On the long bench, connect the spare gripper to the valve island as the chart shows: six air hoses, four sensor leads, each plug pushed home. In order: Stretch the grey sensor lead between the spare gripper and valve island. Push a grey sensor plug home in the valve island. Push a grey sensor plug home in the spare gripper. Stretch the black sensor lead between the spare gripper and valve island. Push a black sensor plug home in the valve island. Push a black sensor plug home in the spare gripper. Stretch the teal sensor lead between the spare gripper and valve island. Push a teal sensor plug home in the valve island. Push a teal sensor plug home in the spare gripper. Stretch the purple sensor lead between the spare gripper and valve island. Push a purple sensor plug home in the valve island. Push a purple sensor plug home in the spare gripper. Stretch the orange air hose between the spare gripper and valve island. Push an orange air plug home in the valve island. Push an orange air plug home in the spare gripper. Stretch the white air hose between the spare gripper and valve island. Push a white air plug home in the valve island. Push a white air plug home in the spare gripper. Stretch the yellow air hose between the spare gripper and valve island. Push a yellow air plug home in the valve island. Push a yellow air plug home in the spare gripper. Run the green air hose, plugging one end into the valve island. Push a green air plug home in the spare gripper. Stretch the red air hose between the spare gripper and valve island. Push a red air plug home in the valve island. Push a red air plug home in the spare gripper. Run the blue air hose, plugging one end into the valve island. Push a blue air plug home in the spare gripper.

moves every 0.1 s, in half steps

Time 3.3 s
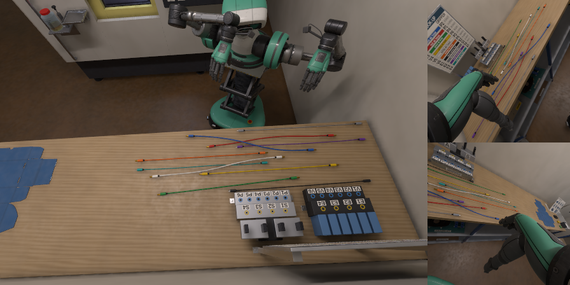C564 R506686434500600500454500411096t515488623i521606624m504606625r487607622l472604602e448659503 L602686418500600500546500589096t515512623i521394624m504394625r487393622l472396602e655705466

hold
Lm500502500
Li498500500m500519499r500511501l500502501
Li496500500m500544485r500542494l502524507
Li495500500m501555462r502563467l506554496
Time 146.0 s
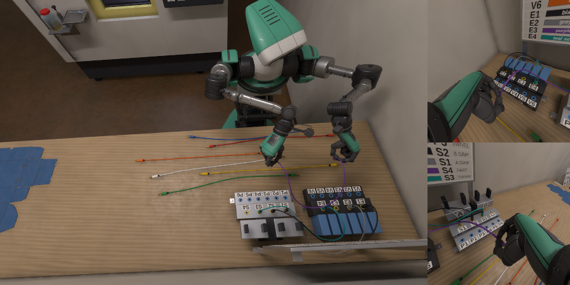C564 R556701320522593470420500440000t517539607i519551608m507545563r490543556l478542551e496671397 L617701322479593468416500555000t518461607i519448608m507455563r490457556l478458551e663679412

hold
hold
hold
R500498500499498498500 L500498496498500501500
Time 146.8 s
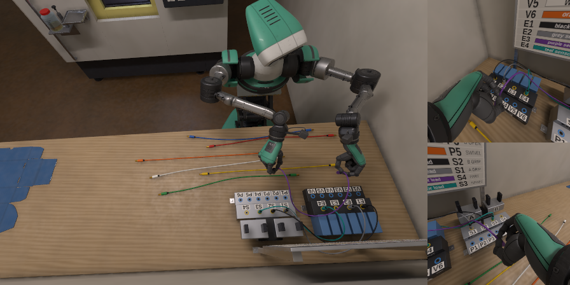C564 R558703312537587466431501428000t517539607i520551608m507545563r490543556l478542551e490675396 L619704306467585459421499561000t518461607i519448608m507455563r490457556l478458551e664684410

R504518448481470482500t503517489i503485489 L519524403472514521500t502483489i503515489e499532487
R503522451484474483500t503519487i504483487 L516528410475512517500t503481487i504517487
R506534452487480486500t503521485i504482486 L514540420479508513500t503479485i505519485
R503544451491486489500t504523483i505480484 L511546428485506511500t503478483i505520483
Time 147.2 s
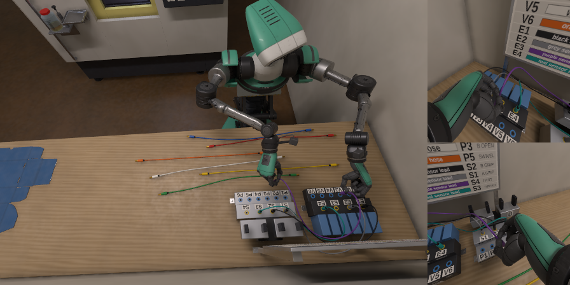C564 R560708302552579466444501417000t517540607i519551608m507545563r490543556l478542551e484682395 L621711288454574450426499567000t518460607i519448608m507455563r490457556l478458551e662691406

R503554451493492494500 L508554438490504507500
R503556455 L505556450
R502538473 L501538471
L500514489
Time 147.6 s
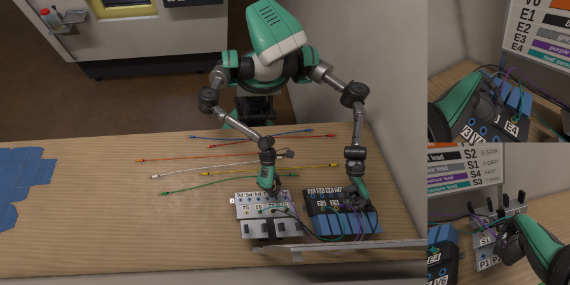C564 R560718294554577466446500416000t517540607i519551608m507545563r490543556l478542551e487689392 L622720279452571449427499568000t518460607i519448608m507455563r490457556l478458551e657697401

Rt504521485i505482486 Lt503479485i504519485
Rt503517489i504485489m500501499r500501499 Lt502483489i503515489m500499499r499499499
R500500500t502513492i502489493m500501498l500500499 Lt501488492i502512492l500499499
Rt502511493i502490493m500501499 Lt501489493i502511493
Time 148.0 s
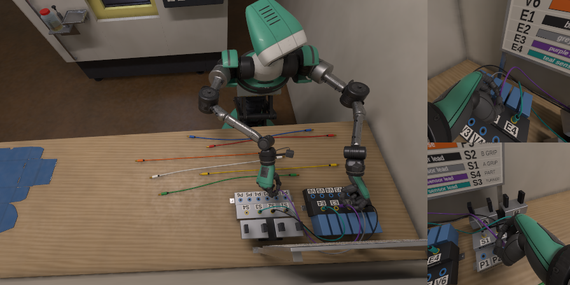C564 R560717294554577465446500416000t517539607i519551608m507546561r490544555l478542550e487689392 L622720279452571448427500568000t518461607i520448608m507454562r490456555l478458550e657697401

R500500500
Rm500500501r500499500l500500501 L501498502l501501501
L501498502m500500501r500500501
Rm500499501 L497506499
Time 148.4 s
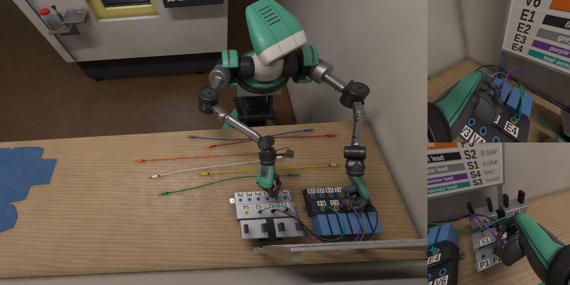C564 R560717294554577465446500416000t517539607i520551608m507546562r490543555l477542551e487689392 L622720279452571448427500568000t518461607i519448609m507454562r490456556l478458551e657697401

Rl501500500 L492516497
L491520495
L492518497
L496516500
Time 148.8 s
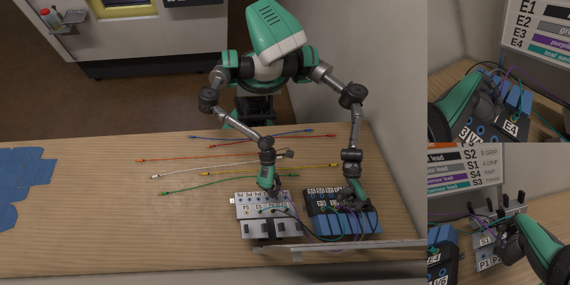C564 R560717294554577465446500416000t517539607i520551608m507545563r490543555l478542551e487689392 L620724278452571448427500568000t518461607i519448609m507454563r490456556l478458551e656699400

L498514501e500498500
hold
hold
hold
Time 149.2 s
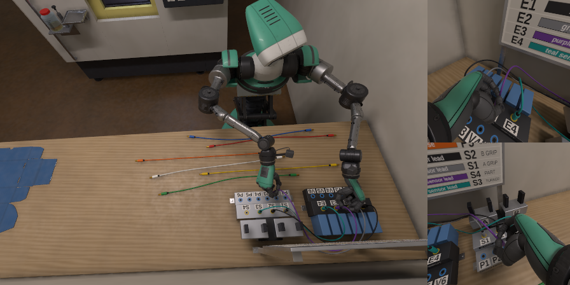C564 R560717295554577465446500416000t517539607i520551608m507545563r490543555l478542550e487689392 L620725278452571448427500568000t518461607i519448608m507454563r490456556l478458551e656698401

L499508503t502486491i503513491
L500514504t502484490i503515490
L501520502t502482488i504516488
L500524500t502480486i504518486
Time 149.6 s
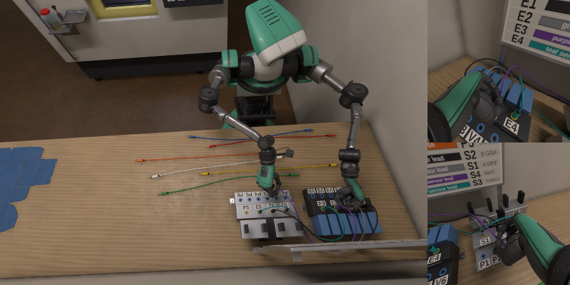C564 R560717295554577465446500416000t517539607i520551608m507545563r490543555l478542550e487689392 L620726279452570448427500568000t518460607i519448608m507454563r490456556l478458551e657699401

L501528497t503478484i505520484
L500534496
L502536495502498499500
L502534495
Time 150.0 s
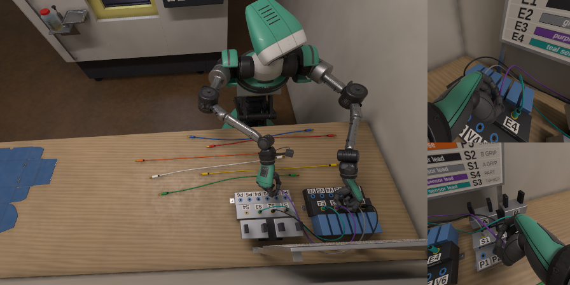C564 R560717295554577465446500416000t517539607i520551608m507545563r490543555l478542550e487689392 L620727279452570447426501568000t518460606i519448608m507454563r490456556l478458551e657700401

hold
hold
hold
R485502489499502498500 L503522497
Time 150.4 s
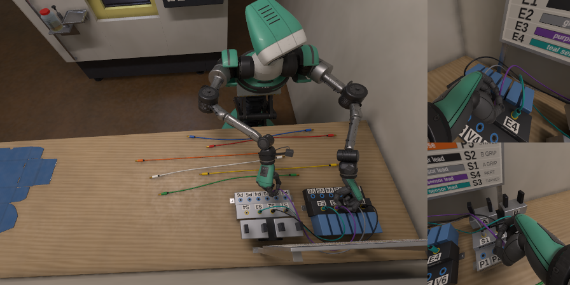C564 R560717295554577465446500416000t517539607i520551608m507545563r490543555l478542551e487689392 L620727279452570447426501568000t518460606i519448607m507454563r490456556l478458551e657700401

R468502485499504498500 L503512497m500501500
R455502482498506496500 L503508497t502485490i503513490m500501503r500501501l500501501
R456500484498506496500 L501506497t500499498i500498497r500502506l501501503
R455498487498508496500 Lt499510500i498487500m499501509l501502507
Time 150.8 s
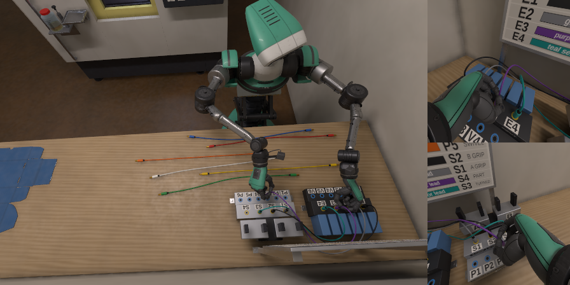C564 R551717292554575462442500418000t517539607i520551608m507545563r490543555l478542550e482690393 L620727279452571448426500568000t518461605i519446606m507456565r490458559l478459553e657700401

R456498488497508499500 Lt499512501i498486501m500501505r500501504l500501505
R456500488497506499500 Lt499513503i498487502r500500502l500501502
R456500488497506499500 L501498502t499506501i499496500m500500502r500500502l500500502
R456498488498506496500 L504492505t500501500m500500504
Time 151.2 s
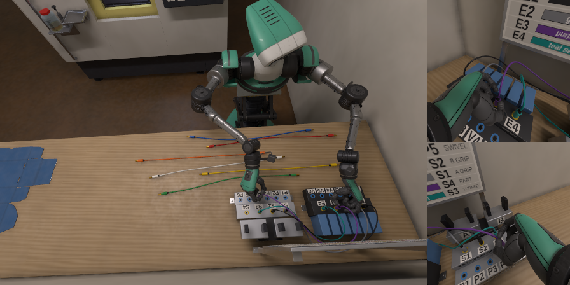C564 R542717289553574458438499421000t517539607i520551608m507545563r490543555l478542550e478690395 L620728279452571448426500567014t517473607i517433608m506457571r490458563l478461558e657700401

R457498490498508496500 L509484511r500500502
R457500490498508496500 L511474521i500501500l501500501
R456500488497506499500 L508466529502502499500t500499500
R460500487497506499500 L485466532502506499500r500501501
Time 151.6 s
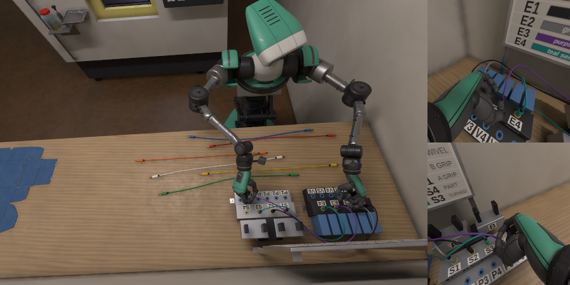C564 R533717286552572455435500424000t517539607i520551608m507545563r490543555l478542550e475692397 L622723283452571448427500568012t517472607i517434607m507456574r490459565l479461559e661698403

R463500485497506499500 L459472531504508498500l500500501e506480508
R470504480499504498500 L429482528503510497500r500501501e493480499
R476506475499504498500e507500497 L411486527505512496500e481482491
R488510472499502498500 L404492526507514495500e474488485
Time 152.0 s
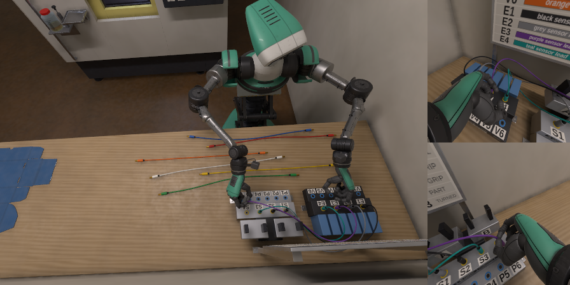C564 R527718282552571452432500426000t517539607i520551608m507545563r490543555l478542550e474692396 L607719289450573454432500573011t517472607i517434608m507456574r490460566l479461560e660695403

R495506467 L404488526505514496500e472486486
R500512465 L407492527504514494500e469490483
R501510467 L411488525505512496500e468486485
R502506480t502513492i502489492 L442492516503508497500
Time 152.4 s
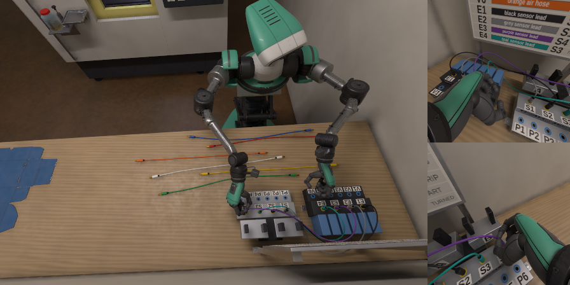C564 R527720275552571452433500426000t517539607i520551608m507545563r490543555l478542550e480694393 L589717295449576461439500579011t517472607i517434608m507456574r490460566l479461560e654692400

Rt502512493i502489493
R500498500i502490493 L499500503
Rt502512493
hold
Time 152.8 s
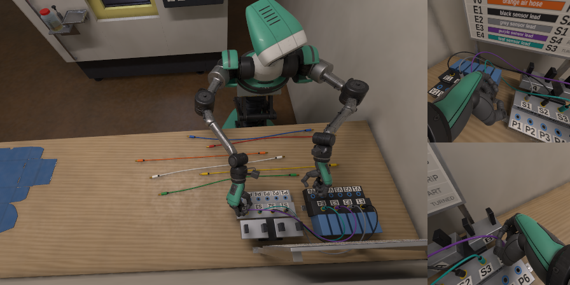C564 R527720275552571452432500426000t517539607i519551608m507545563r490543555l478542550e481694393 L588717295449577461439500579012t517472607i517434607m507456574r490460566l479461560e652691400

hold
R500500500 L501502497
R501500497
hold
R500500500
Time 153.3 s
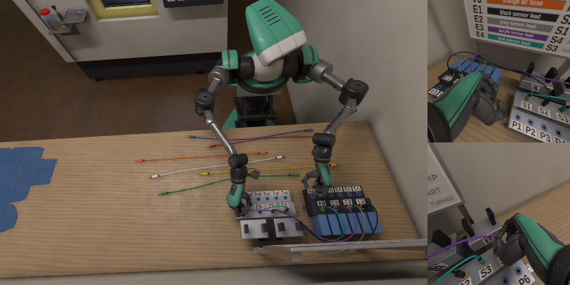C564 R527720274552571452432500426000t517539607i519551608m507545563r490543555l478542550e482694393 L588717295449577461439500579012t517472607i517434607m507456574r490460566l479461560e652692400

hold
hold
R510504502
R519508505
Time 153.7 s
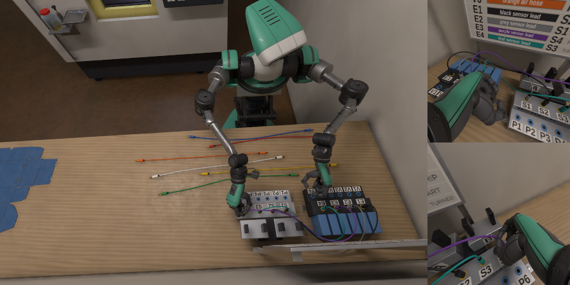C564 R528720274552571452432500426000t517539607i519551608m507545563r490543555l478542550e482694393 L588717295449577461439500579012t517472607i517434608m507456574r490460566l479461560e652692400

R523512508
R518510506
R510512502
R503514501
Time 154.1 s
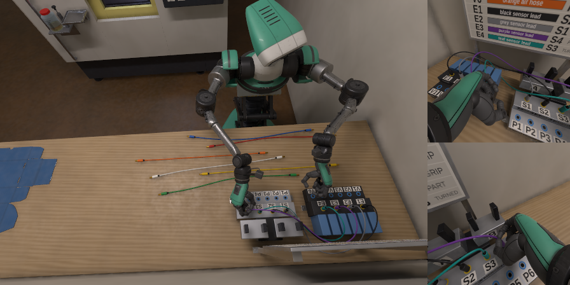C564 R532722275552571452432500426000t517539607i519551608m507545563r490543555l478542550e483695392 L588717295449577461439500579012t517472607i517434608m507456574r490460566l479461560e652692400

hold
R498504501
Rt502513492i502489492
Rt503515491i503487491r500500501
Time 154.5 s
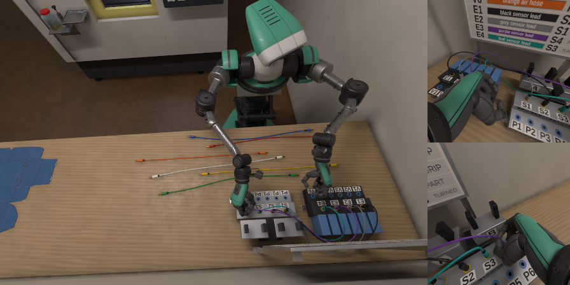C564 R532724275552571452432500426000t517539607i520551608m507545563r490543555l478542550e483695392 L588717295449577461439500579012t517472607i517434608m507456574r490460566l479461560e652692400

Rt503518488i504484488
R493502499t503520486i504482486
R485502496t504522484i505481485
R481504495t504523483i505480484
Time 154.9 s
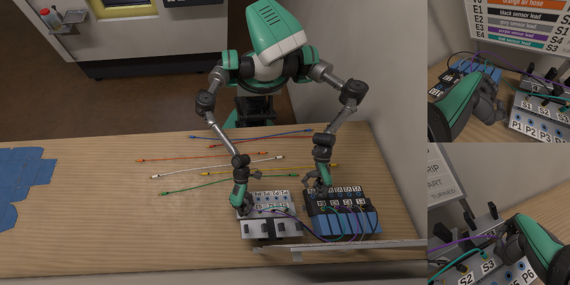C564 R530723275552571452432500426000t517540607i519551608m507545563r490543556l478542551e482696392 L588717295449577461439500579012t517472607i517434608m507456574r490460566l479461560e652692400

R482504494
hold
R495504498
hold
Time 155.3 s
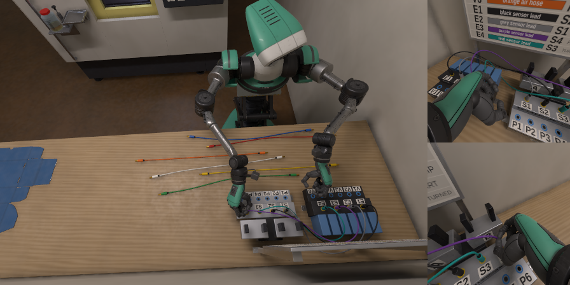C564 R528724275552571452432500426000t517540607i519551608m507545563r490543556l478542551e482696392 L588717295449577461439500579012t517472607i517434607m507456574r490460566l479461560e652692400

hold
hold
R502512499
R505518496
R505526496
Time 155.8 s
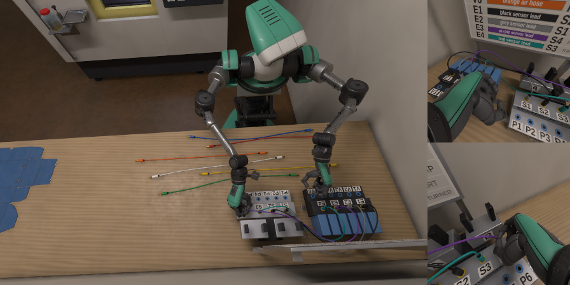C564 R528724274552570452432500426000t517540607i519551608m507545563r490543556l478542551e482696392 L588717295449577461439500579012t517472607i517434608m507456574r490460566l479461560e652692400

R505532496
R502540495
R500542496503502501500
R498538496
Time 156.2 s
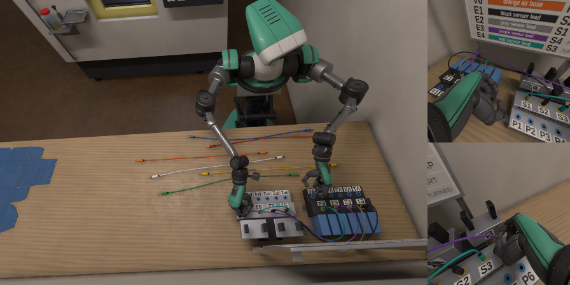C564 R529726274553570451432499426000t518540606i519551607m507545563r490543556l478542551e482697392 L588717296449577461439500579012t517472607i517434607m507456574r490460566l479461560e652692400

Rt504522485
R499536494
Rt503522485
hold
hold
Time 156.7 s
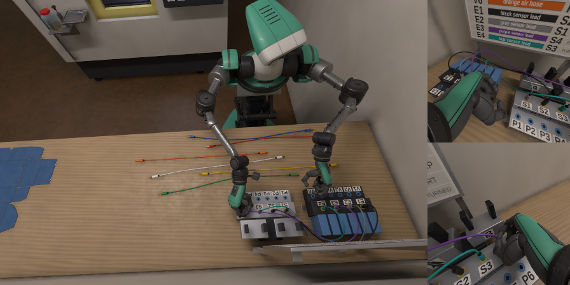C564 R529726274552570451432499427000t518540606i519551607m507545563r490543556l478542551e482697392 L588717296449577461439500579012t517472607i517434608m507456574r490460566l479461560e652692400

R498520494 L507504517504504494500t500497500i500502500
R497508497i504481486 L516504537507508486500t501495498i501505498m500500499r500500499l500500499
R498506496t502515490i503488491m500500502r500499502l500499501 L523504549507510482500t500498500i500502500m499500500r500500501l501500500
R499506498t501501498i500503498m500499507r500498506l501498505 L521502550507510482500t500498499i500503499r500500501
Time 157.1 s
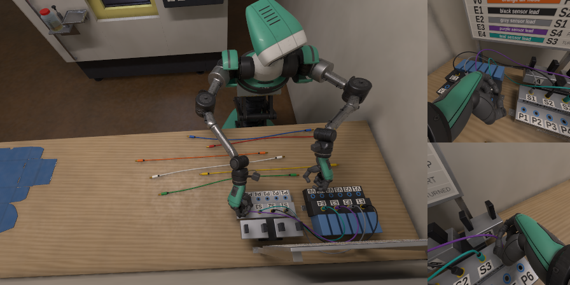C564 R529725274552571452432500427000t518539606i519551607m507545563r490543556l478542551e482697392 L591718302454581465443502582006t518468606i518437607m506457573r490460565l479461559e657691403

Rt500490500i498513500m500499510l500499506 L519504550507510482500t501492497i502508497m500500498r500500498l500500498
Rt500488501i498515501m500499505r500499507l501498507 L519506549509510481500t500500501i500500501m500500501r501500500l500501500
Rt499487502i498513502m500500502r500499505 L519506544509512481500t500497499i500504499m500500499r500500499l500500499e522486521
R498496501t499494501i499505501m499500502r500499503 L520508542509512481500t500504502i499497502m500500502r500500501l500500501e519484520
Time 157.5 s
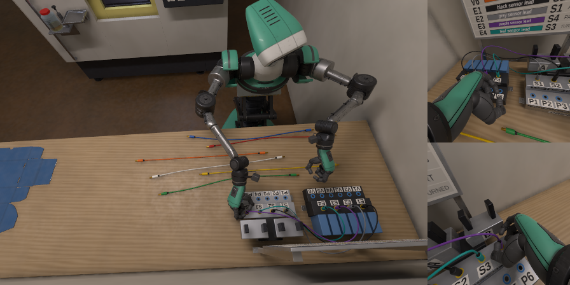C564 R529727274552571452432500427011t518528607i517566608m507543571r490540565l479539559e482697392 L595719312463589472449505586002t518465606i518440607m506457573r491460565l479461559e663689407

R488480514t500499500i500500501m499500503l500500501 L521508539507512482500t500502501
R471468530501498502500t500503500i500497500 L520512537507510482500r500500501
R455460547502496506500t500505500i501495500 L518508532507510482500
R443468566505492511500t500502499i500498499 L517510530508510479500
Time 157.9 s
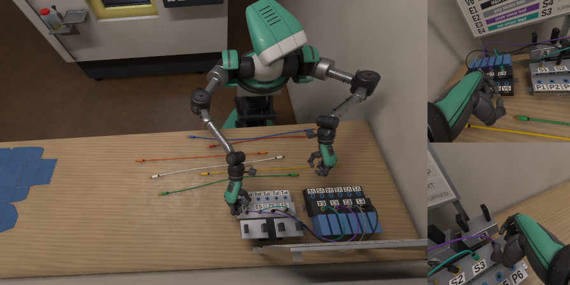C564 R524721279551572453433499426010t517529607i517565608m506543573r490540566l479539560e475694396 L600721320473594479457508590004t518467607i518439607m506457574r490460566l478461559e666688411

R433482583508488518500t501507497i502493496m500500499r500501498l500500498 L517512525508512479500
R425492595510484524500t500502500i500498500m500500501r500500501l501500500e412486570 L518514523508512479500
R423498600511482526500t500502499i500495499m501500500r499500500l500500499e416490577 L518516521509512481500
R423500600512482528500t500498501i499501501m500500501r500500501l500500501 L519516518508510479500
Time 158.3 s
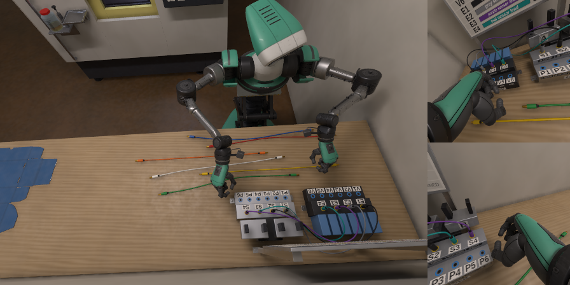C564 R509719298543581461440493420004t518533606i518560607m506543574r490540566l479539559e458691409 L604724325486598486466508594005t518467607i518439607m506457574r490460566l478461559e668687412

R424506591514480529500t500501499i500498499 L519518514508510479500
R423508580515478530500t500499501i500502501 L517518510508512479500
R422514568516478532500 L516520506508512479500
R421518555515478535500 L518520506508512479500
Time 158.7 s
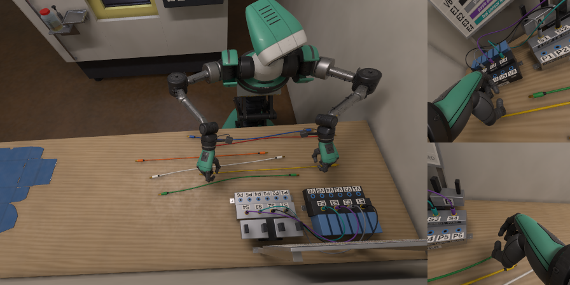C564 R493721315529592473453489412005t518533606i518561607m506543574r490540566l479539559e447693423 L609728327500600492475507596005t518467607i518439607m506457574r490460566l478461559e668687412

R421524540516476539500 L517520504508512479500
R423528528517474540500 L516522502508512479500
R426534514517474540500 L516524502508512479500
R424538506518474542500 L516522502507512480500
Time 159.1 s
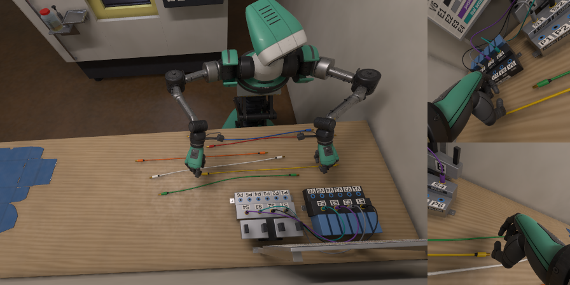C564 R476727322506599487473489405005t518532606i518561608m506543574r490540566l479539559e443696428 L613732328514599497484505599005t518467607i518439607m506457574r490460566l478461559e667687411

R425540502518472542500 L516522502507510480500e496496495
R424540500519472544500 L517522504508510479500e493494494
R424542500517472545500 L517520504508512479500e496496495
R430540499515474541500 L516520502507512480500e496502495
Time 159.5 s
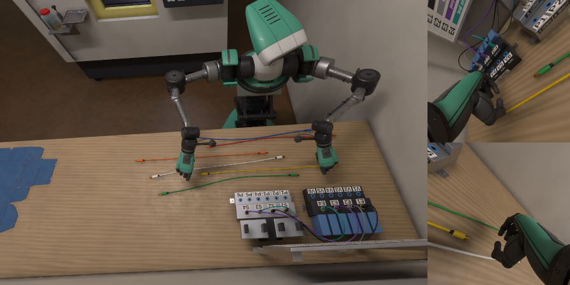C564 R459735322477597497494496400005t518532606i518561608m506543574r490540566l479539559e443696428 L617737329528596501492501600005t518467607i518439607m506457574r490460566l478461559e666687411

R454526500509484527500 L509514501505508487500e498502496
Re499496498 L504504500502502495500e498498496
R498498501501498502500
L501498502
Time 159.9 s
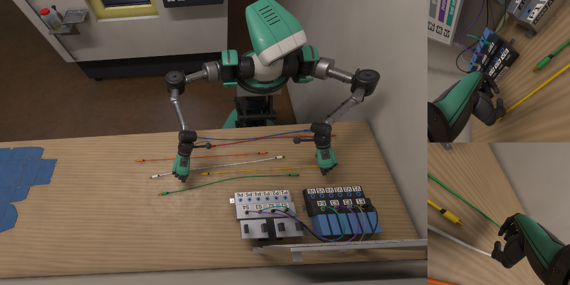C564 R453739322466594499502500400005t518532606i518561608m506543574r490540566l479539559e443696428 L618738328534594502496500600005t518467607i518439607m506457574r490460566l478461559e665686410

R500500500500500500500
R500500500
R500500500
B499498500
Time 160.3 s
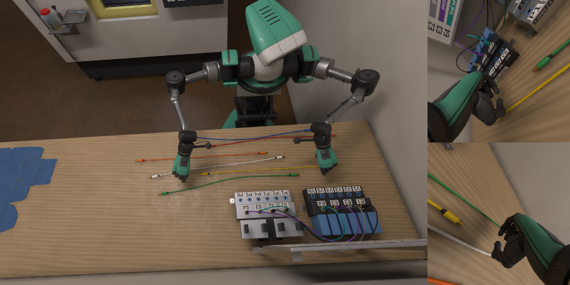C564 R453739322466594499502500400005t518532606i518561608m506543574r490540566l479539559e444696428 L618739329534594502495500600005t518467607i518439607m506457574r490460566l478461559e665687410

B497493500
B494485500
B491477500
B487469500
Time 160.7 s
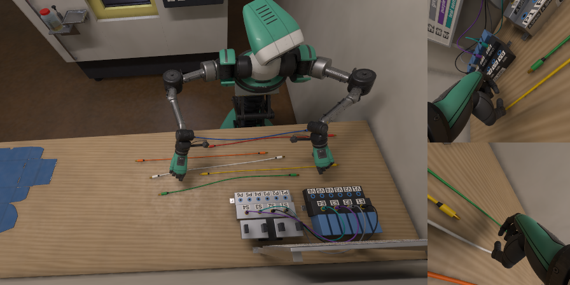C564 R448738324466594499502500400005t518532606i518561608m506543574r490540566l479539559e438696430 L613739330534594502495500600005t518467607i518439607m506457574r490460566l478461559e660687412

B485463500
B482457500
B481453500
B479450501
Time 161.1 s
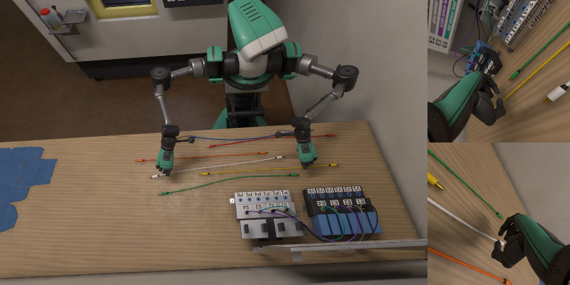C564 R431738330466594499502500400005t518532606i518561608m506543574r490540566l479539559e421696436 L596739337534594502495500600005t518467607i518439607m506457574r490460566l478461559e643687419

B479449501
B479448500
B479449500
B480452500
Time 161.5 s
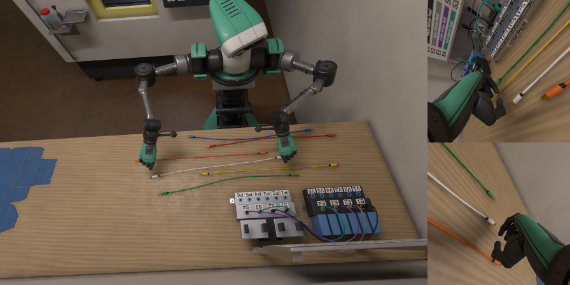C564 R409739338466594499502500400005t518532606i518561608m506543574r490540566l479539559e400696444 L574738345534594502495500600005t518467607i518439607m506457574r490460566l478461559e622687427

B482457500
B485462500
B487469500
B490476500
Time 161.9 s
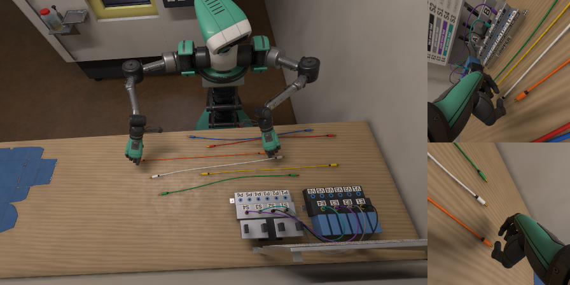C564 R393739344466594499502500400005t518532606i518561608m506543574r490540566l479539559e384696450 L558738351534594502495500600005t518467607i518439607m506457574r490460566l478461559e606687433

B493484500
B497491500
hold
hold
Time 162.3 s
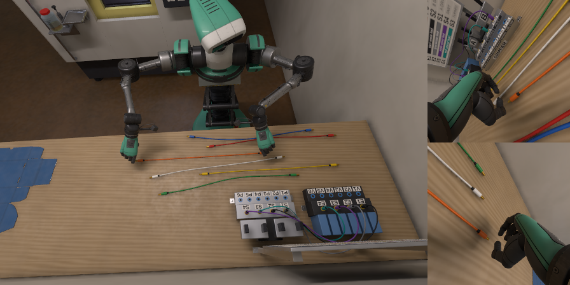C564 R388739346466594499502500400005t518532606i518561608m506543574r490540566l479539559e379696451 L554738353534594502495500600005t518467607i518439607m506457574r490460566l478461559e601687434

hold
hold
hold
hold
